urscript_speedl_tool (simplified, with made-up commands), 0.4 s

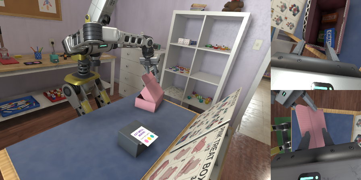R 135 256 882, 33 89 31, 89 -18 -42, 38. L 179 368 979, 28 63 -72, -68 66 31, 57. Base. Camera 494, 4 41 91, 99 -11 0

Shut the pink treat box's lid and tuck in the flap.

right: speedl(in_tool([-0.010, -0.059, 0.030, -0.23, 0.00, -0.13]), a=5)
right: rq_move(167)
left: speedl(in_tool([0.000, 0.000, 0.000, 0.00, 0.00, 0.00]), a=5)
left: rq_move(126)
set_base([0.000, 0.000, 0.000])
